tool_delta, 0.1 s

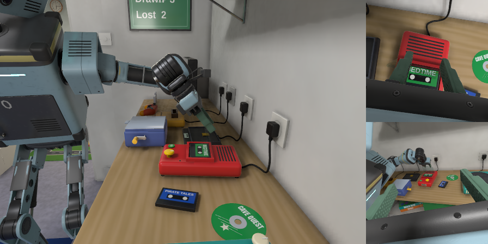R -593 -58 342, 95 7 32, 32 -8 -94, 110. L 84 218 598, 62 79 -2, -4 1 -100, 48. Camera 366, 0 33 94, 100 0 0

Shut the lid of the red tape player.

R500500500 L466500490500500500500
